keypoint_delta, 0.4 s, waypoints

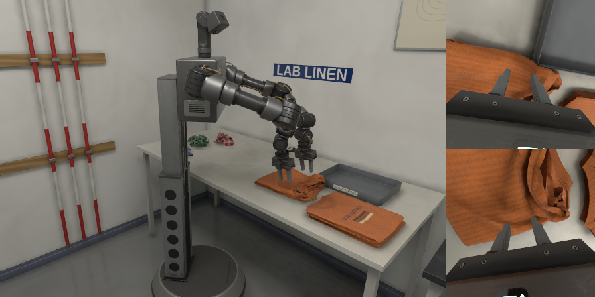R 323 657 1444, 19 98 6, 66 -8 -75, 43. L 472 657 1576, 21 98 7, 66 -9 -75, 43. Base. Camera 736, 0 32 95, 100 -1 0

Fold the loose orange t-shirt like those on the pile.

R485469511482497517490507511 L497470520490505513482495519 B500500500
